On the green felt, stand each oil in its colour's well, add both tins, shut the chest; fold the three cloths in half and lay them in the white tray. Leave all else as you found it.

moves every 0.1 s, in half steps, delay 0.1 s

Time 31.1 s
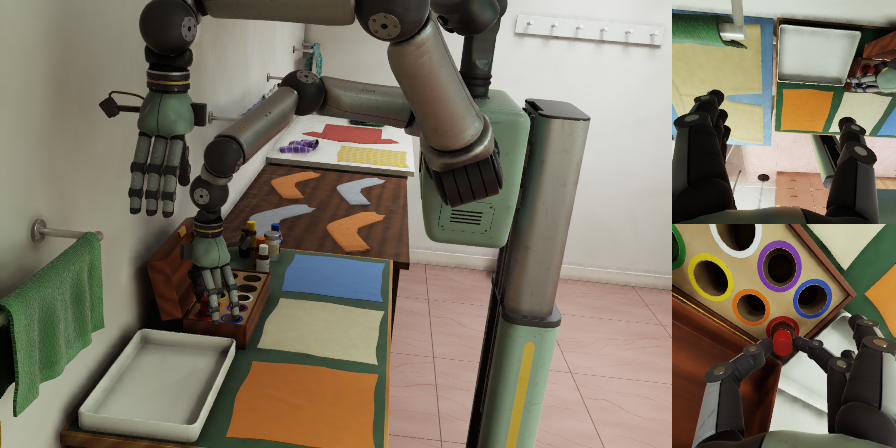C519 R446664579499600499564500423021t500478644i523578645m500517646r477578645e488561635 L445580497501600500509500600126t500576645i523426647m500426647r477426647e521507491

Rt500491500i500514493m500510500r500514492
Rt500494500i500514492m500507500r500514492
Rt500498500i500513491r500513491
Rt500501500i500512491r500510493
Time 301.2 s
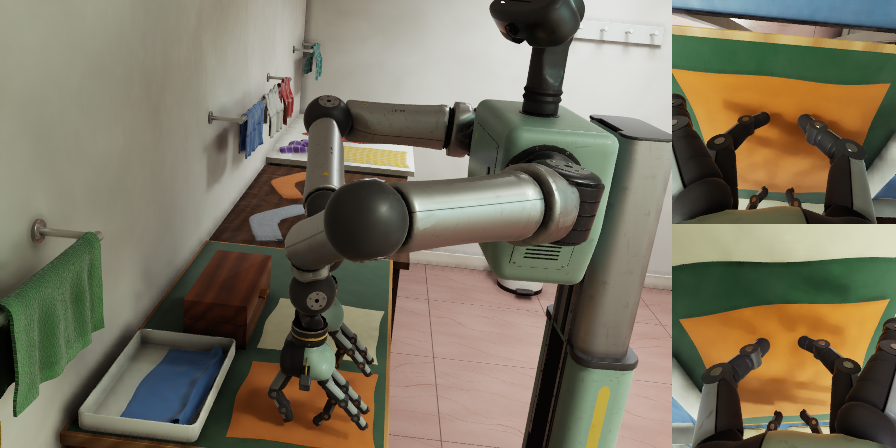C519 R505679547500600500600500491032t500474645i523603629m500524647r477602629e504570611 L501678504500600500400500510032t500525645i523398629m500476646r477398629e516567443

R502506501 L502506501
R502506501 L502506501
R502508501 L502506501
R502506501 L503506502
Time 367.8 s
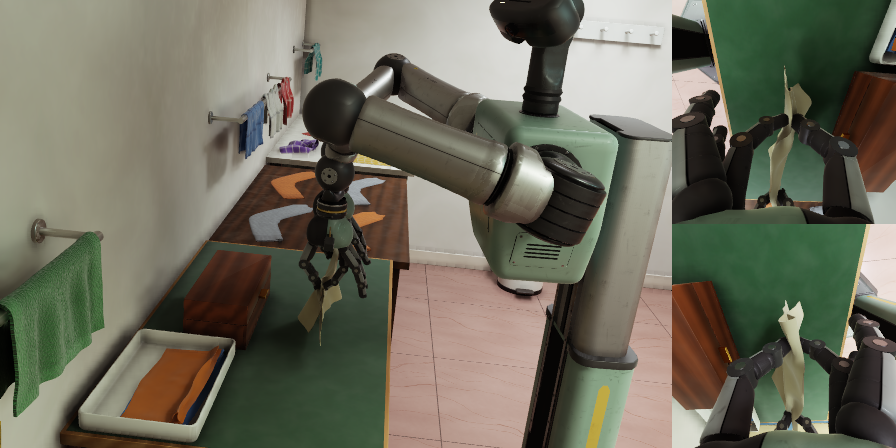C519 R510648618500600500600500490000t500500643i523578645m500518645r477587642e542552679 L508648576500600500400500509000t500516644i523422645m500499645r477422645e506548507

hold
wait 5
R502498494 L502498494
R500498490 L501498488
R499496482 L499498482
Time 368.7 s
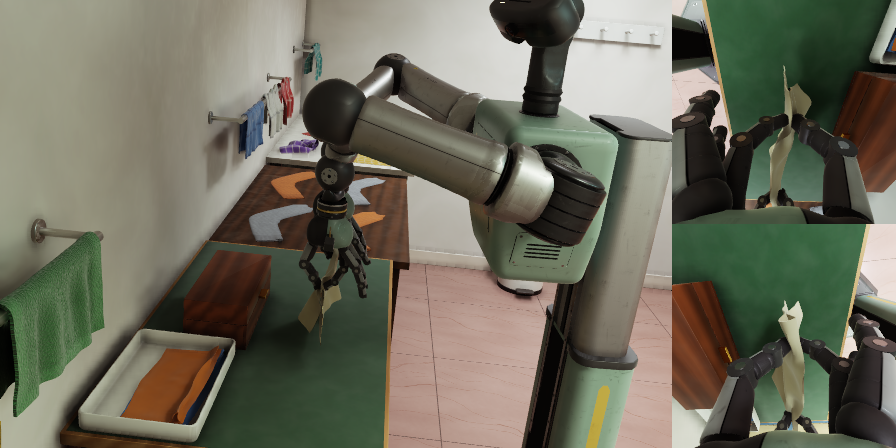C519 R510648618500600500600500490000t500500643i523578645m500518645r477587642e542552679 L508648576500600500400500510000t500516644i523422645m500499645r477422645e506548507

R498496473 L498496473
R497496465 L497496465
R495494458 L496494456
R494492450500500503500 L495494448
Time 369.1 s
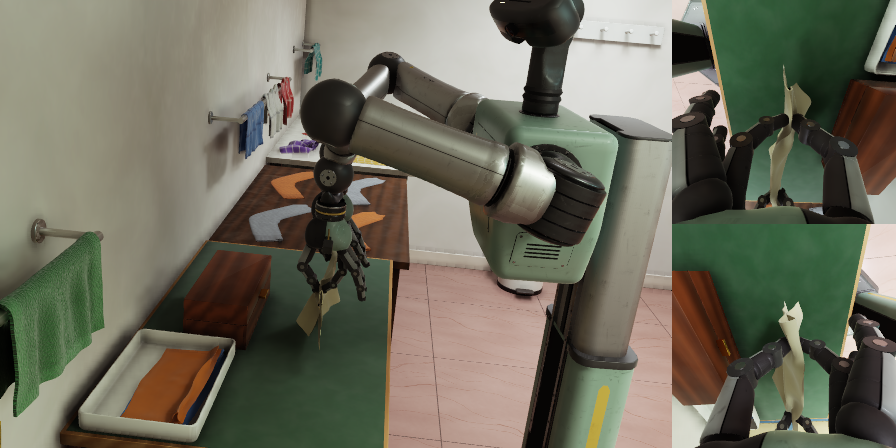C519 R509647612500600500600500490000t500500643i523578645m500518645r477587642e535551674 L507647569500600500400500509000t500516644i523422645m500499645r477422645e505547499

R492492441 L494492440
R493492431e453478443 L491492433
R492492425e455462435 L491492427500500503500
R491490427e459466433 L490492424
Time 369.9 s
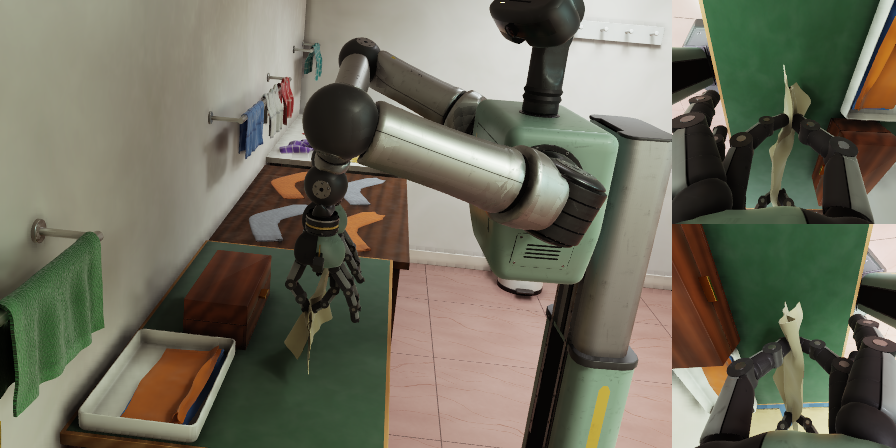C519 R504644582498600500599502490000t500500643i523578645m500518645r477587642e517542646 L502644539498600500400498510000t500516644i523422645m500499645r477422645e509544469

R492492425499498502500 L490490424
R488490427 L486492426
R482490428 L482492428e529494439
R476492433 L476492433499500502500
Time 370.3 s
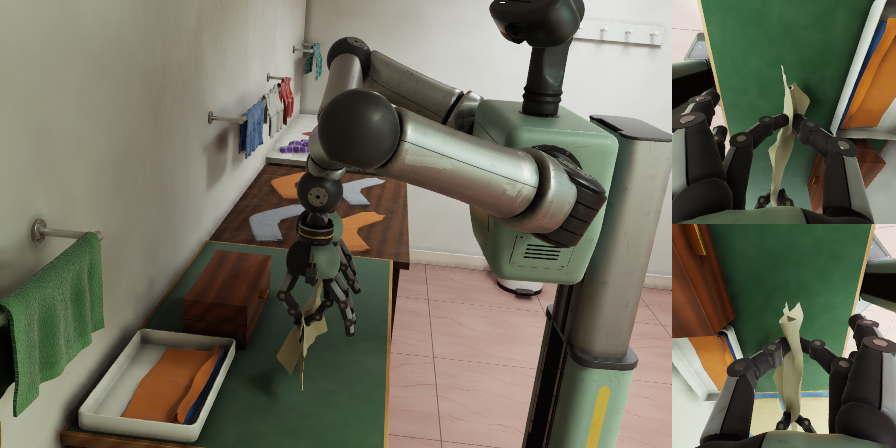C519 R501642566498600500600502491000t500500643i523578645m500518645r477587642e512541631 L499643523498600500400498510000t500516644i523422645m500499645r477422645e515543454

R465492440500500503500 L466492439500500503500
R454492449499500504500 L454492449500500503500
R445494460499500504500 L443492459501500506500
R437496474499500507500 L434494471499500507500
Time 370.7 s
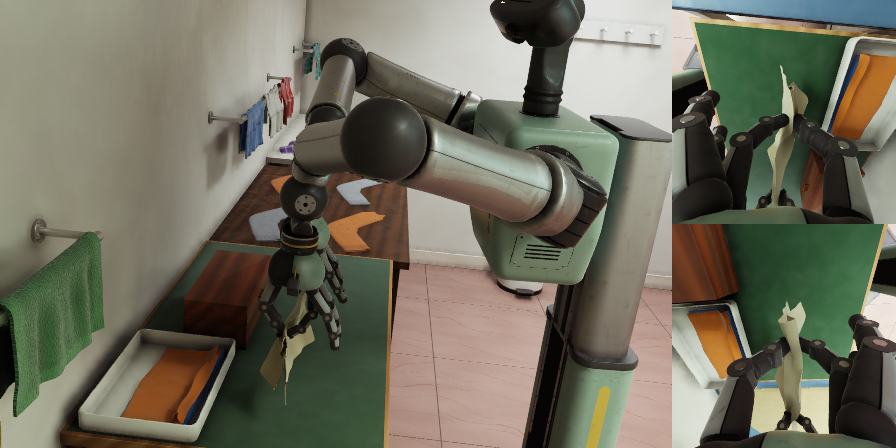C519 R493641554496600500600504491000t500500643i523578645m500518645r477587642e510542621 L492641511497600500401497510000t500516644i523422645m500499645r477422645e519543447

R430496486501500508500e498496466 L431494485499500507500
R427496497499500507500 L430496496499500507500
R429496503499500507500 L429496503499500507500e484496528
R428498508499500507500 L428496508499498507500
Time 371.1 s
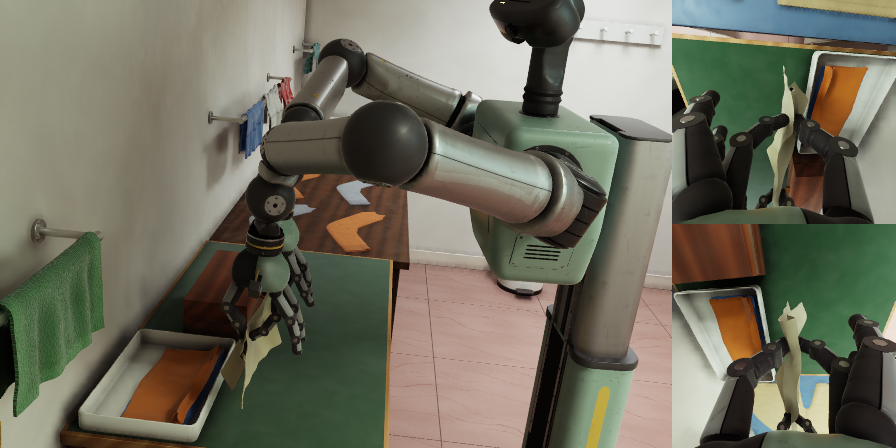C519 R477641550492600501599508491000t500500643i523578645m500518645r477587642e509541614 L476641506492600501401492510000t500516644i523422645m500499645r477422645e519544447

R427496509499500507500 L427496509501500508500
R430498509499500507500 L430498506501500508500
R428498508501500508500 L430496506499500507500
R428496508501500508500 L428496508499500507500
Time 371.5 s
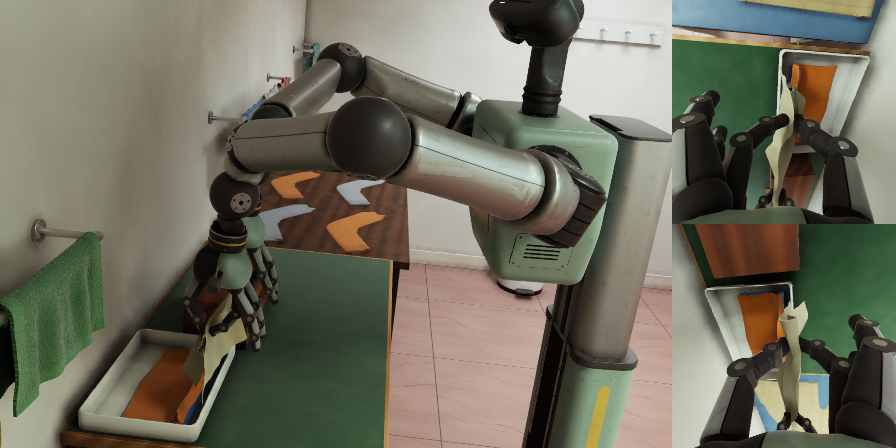C519 R461641551488599501599512491000t500500643i523578645m500518645r477587642e508543610 L459641507487599501401487509000t500516644i523422645m500499645r477422645e515545453

R431496507499500507500 L431496507499500507500
R437498507501500506500 L437496507501500506500
R441498508501500506500 L442496506501500506500
R451498508 L451498505501500506500
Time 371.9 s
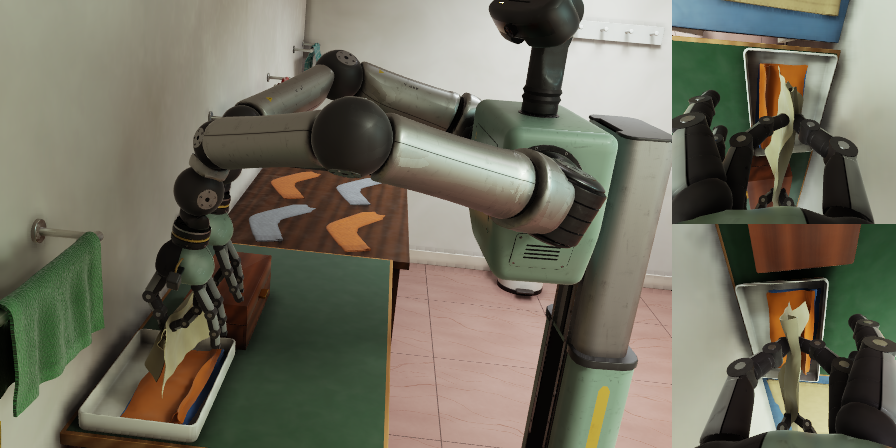C519 R443640553483599502598517491000t500500643i523578645m500518645r477587642e507547601 L442640508483599501402483510000t500516644i523422645m500499645r477422645e510547464

R460498507499502504500 L459498504501500506500
R468498506499502504500 L469496504
R476498504499500504500 L476496504499500504500
R485498503500500503500 L485496503
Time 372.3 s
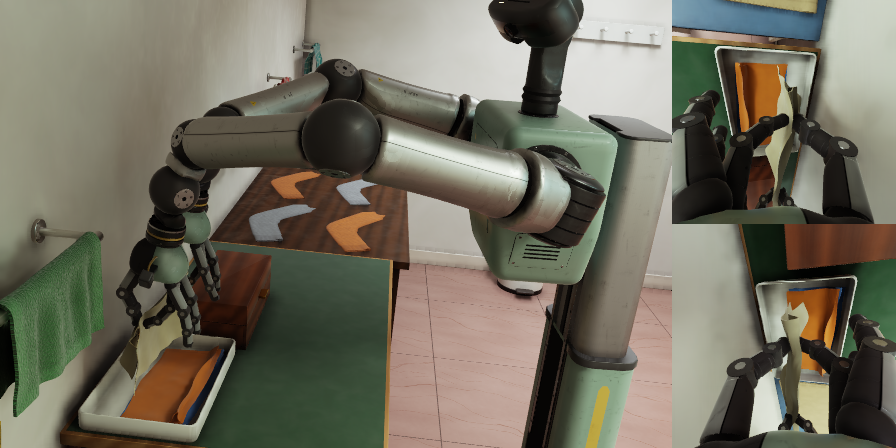C519 R434640553480598501598520490000t500500643i523578645m500518645r477587642e507550596 L433640509481598502402481510000t500516644i523422645m500499645r477422645e507548469

R493498502 L492498501
R499498502500500503500
hold
hold
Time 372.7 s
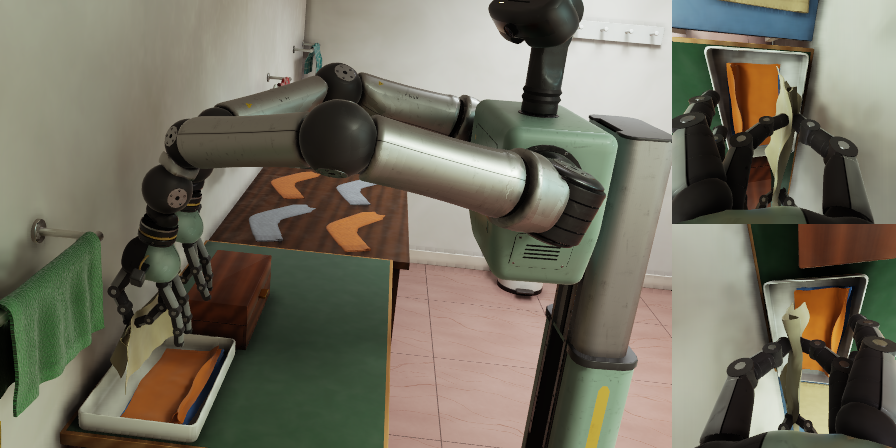C519 R432640553479598502597521491000t500500643i523578645m500518645r477587642e507551595 L431640509480598501403480510000t500516644i523422645m500499645r477422645e507549470

hold
hold
R505498504 L503498502
R505498506 L504496505
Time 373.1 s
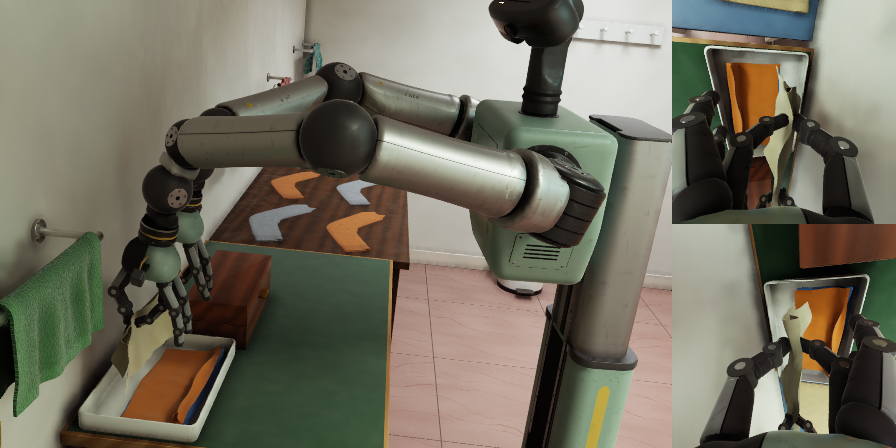C519 R432640553479598502597521491000t500500643i523578645m500518645r477587642e507551595 L431640509479598501403479510000t500516644i523422645m500499645r477422645e507549470

R505498506
hold
hold
R504498501501500498500
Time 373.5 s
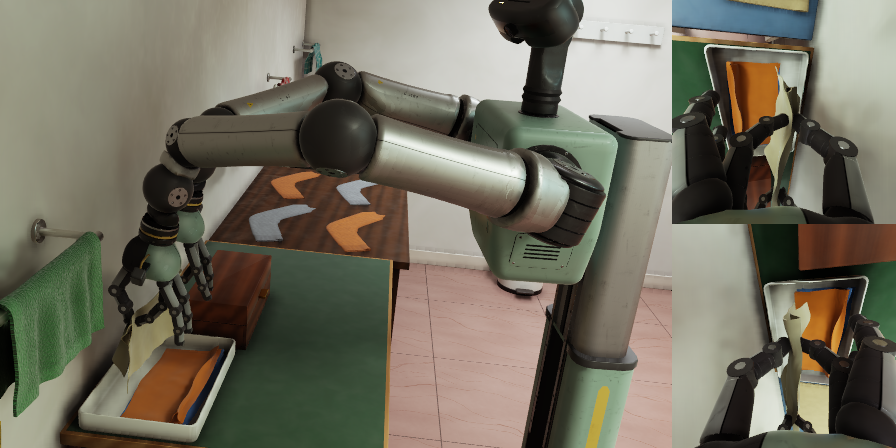C519 R432640554479598502597521491000t500500643i523578645m500518645r477587642e507551596 L431640510479598501403479510000t500516644i523422645m500499645r477422645e507549470

hold
R503498502500500500500
hold
hold
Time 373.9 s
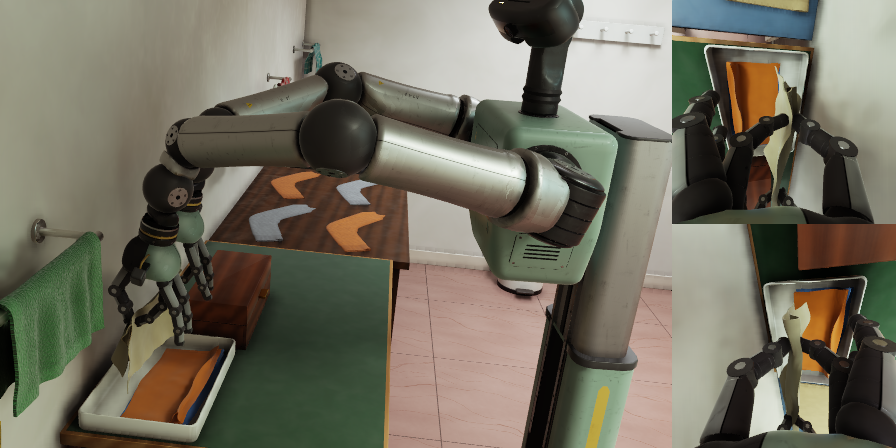C519 R432640554479598502597521491000t500500643i523578645m500518645r477587642e507551595 L431640509479598501403479510000t500516644i523422645m500499645r477422645e507549470

hold
hold
hold
hold
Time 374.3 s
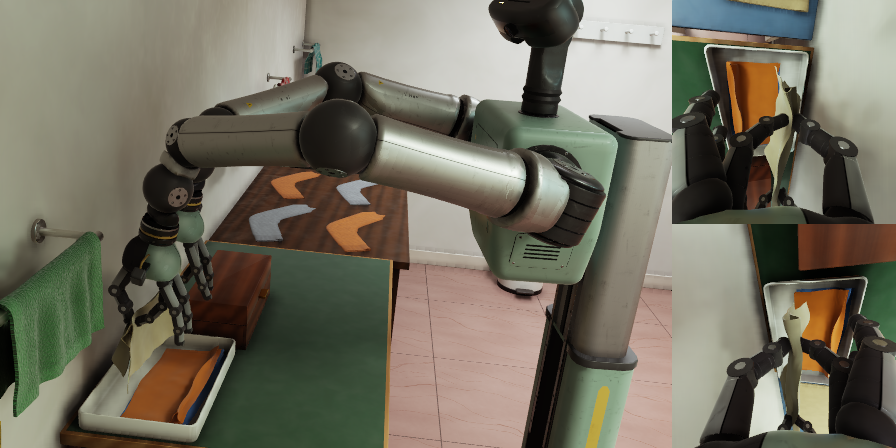C519 R432640554479598502597521491000t500500643i523578645m500518645r477587642e507551595 L431640510479598501403479510000t500516644i523422645m500499645r477422645e507549470

hold
hold
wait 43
R502500501 L502498501502500501500
R498500503500500503500 L497500500
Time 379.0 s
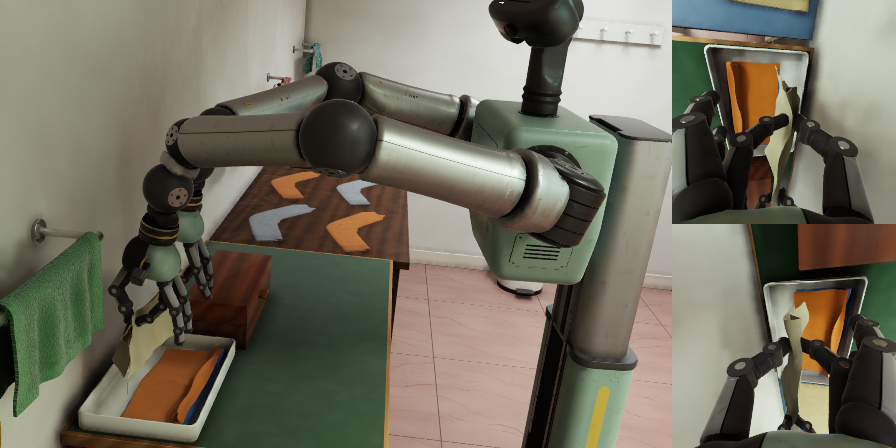C519 R432640554479598502597521491000t500500643i523578645m500518645r477587642e507551595 L431640510479598502403479510000t500516644i523422645m500499645r477422645e507549470

R492500504501500506500 L492500501499500504500
R488500506499500507500 L486500505499500507500
R482504507499500507500 L481502505501500508500
R475504506500500510500 L475502506501500511500
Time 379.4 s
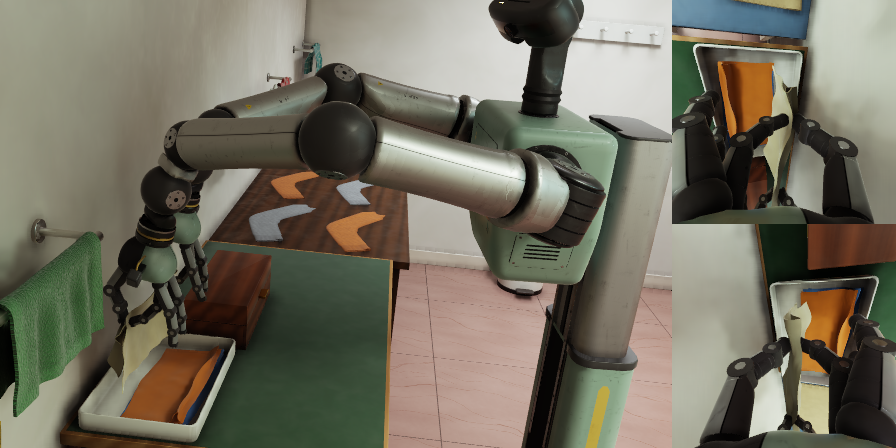C519 R429641554476597502597525491000t500500643i523578645m500518645r477587642e507551595 L428640510476597502403476510000t500516644i523422645m500499645r477422645e507549470

R471504505502500514500 L470504507502500514500
R468504506502500514500 L468506506502500514500e493508515
R468508506502500514500 L468508506502500514500e493510515
R470510507501500516500 L471508505502500514500e493518509
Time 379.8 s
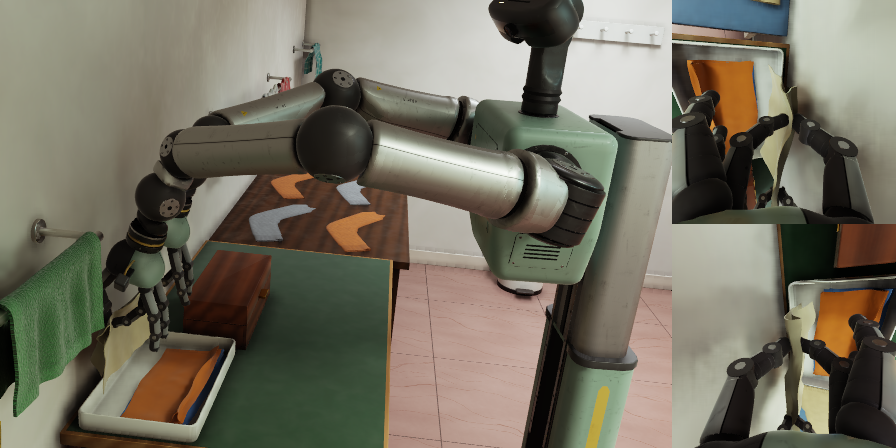C519 R420642555465594503593535491000t500500643i523578645m500518645r477587642e507555593 L419642511465594504407465509000t500516644i523422645m500499645r477422645e506551471

R481516505e495536496 L480518503500500510500
R491522505499500504500 L489522501
R499530504 L498526503
R505528504 L504528501
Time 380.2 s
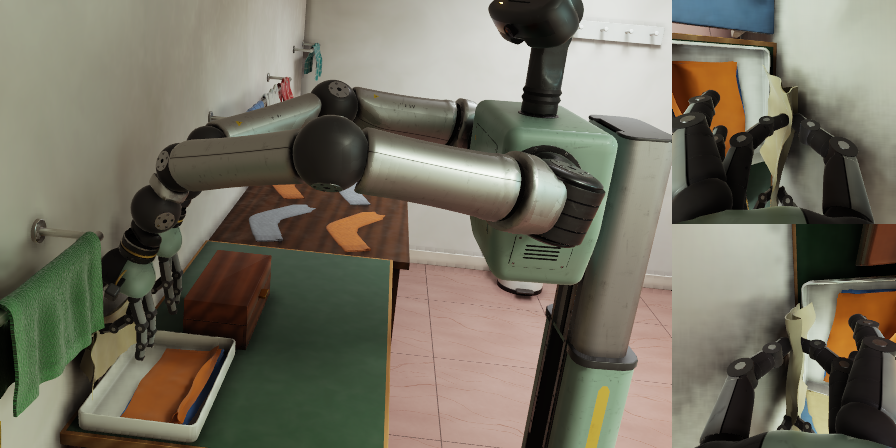C519 R417647556461592503592539491000t500500643i523578645m500518645r477587642e506559594 L415646511461592504408461509000t500516644i523422645m500499645r477422645e505554472

R512526501501500498500 L510524500
R514522501501500496500 L514522501501498496500
R518518499499500492500 L517518501499498492500
R520516500497500490500 L518516499497500490500
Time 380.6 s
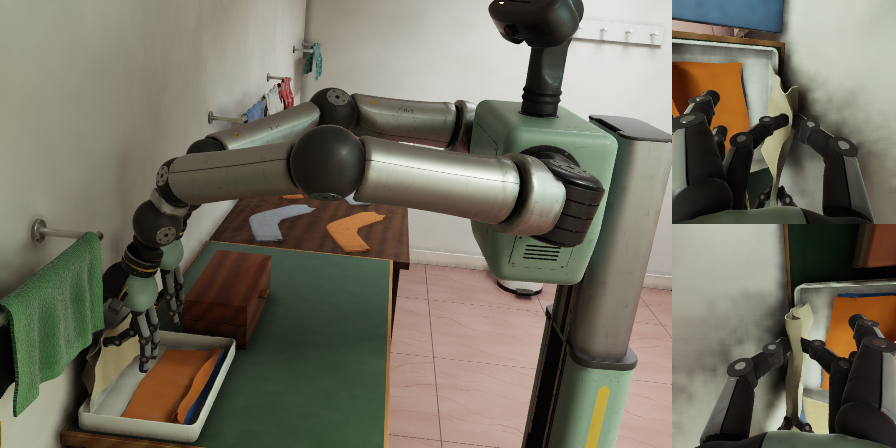C519 R419653556465593504593535492000t500500643i523578645m500518645r477587642e506564592 L418653511464593503407464508000t500516644i523422645m500499645r477422645e504558473

R522514502499500489500 L521514499499500489500
R524514501499500489500 L521514499499500489500
R523514500499500489500 L523514500499500489500
R523516500499500489500 L523514500499500489500
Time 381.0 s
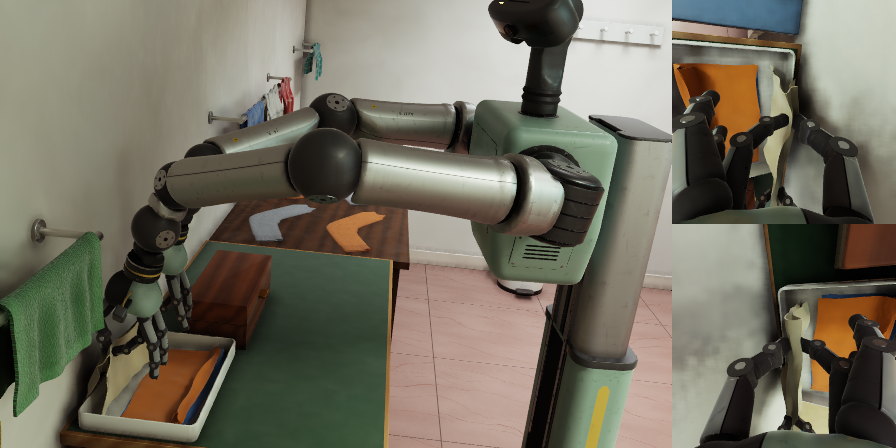C519 R423657555473596502596527491000t500500643i523578645m500518645r477587642e506566590 L422657511473596502404473509000t500516644i523422645m500499645r477422645e504560475

R523514500499500489500 L520514500499500489500
R523516503499500489500 L520516500499500489500
R523516503500500490500 L520514500499500489500
R523516503500500490500 L521514499499500489500
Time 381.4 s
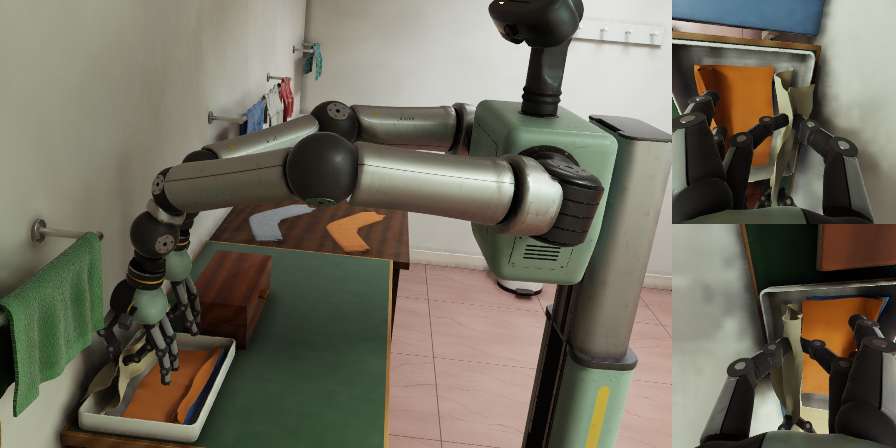C519 R427660555480598502598520491000t500500643i523578645m500518645r477587642e506569588 L425660511480598502402480509000t500516644i523422645m500499645r477422645e503561477

R524516501499500489500 L521516499499500489500
R524516501499500489500 L521516499499500489500
R524516501499500492500 L521516499499500489500
R524514501499500492500 L521514499499500489500
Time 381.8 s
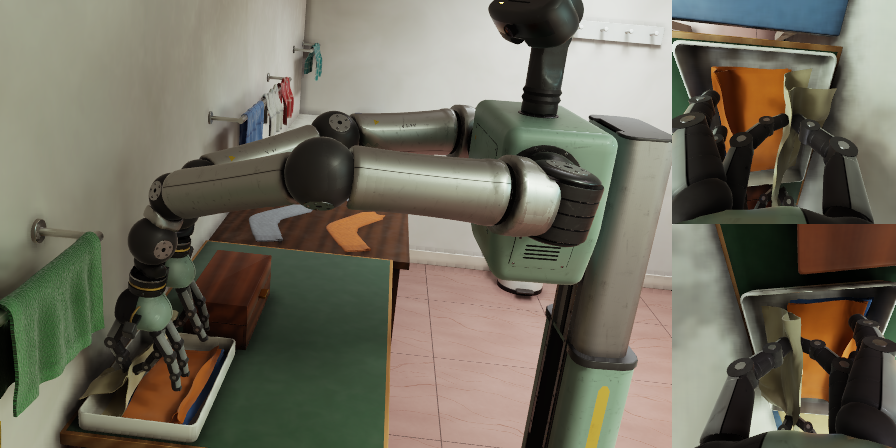C519 R431664554488599501599512491000t500500643i523578645m500518645r477587642e508573584 L430664510488599501401488509000t500516644i523422645m500499645r477422645e502563480

R525514504499500492500 L523514500499500489500
R526514502499500494500 L520514500499500489500
R526514502499500494500 L520516497499500489500
R523514503 L520514500499500489500
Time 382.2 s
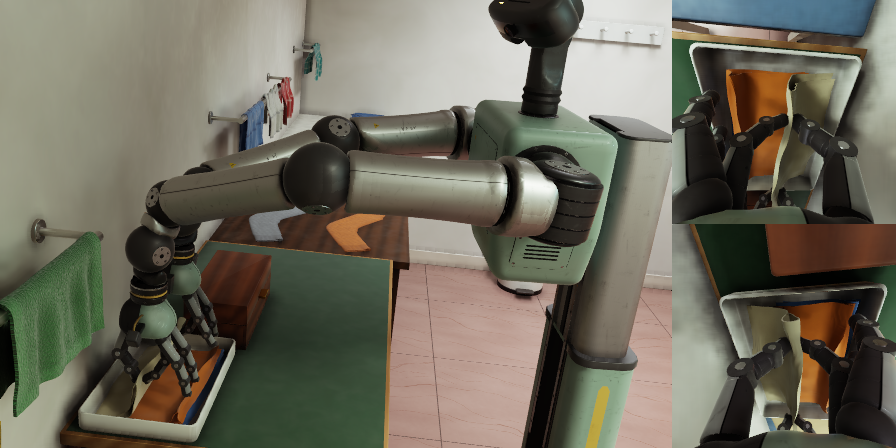C519 R436668554494600500599506491000t500500643i523578645m500518645r477587642e508575583 L434668509498600500400498509000t500516644i523422645m500499645r477422645e502567484

R522514502500500497500 L520512500499500492500
R522512502 L518510499499500492500e499528524
R517506501 L514508498e498526522
R512502504 L509504502500500497500
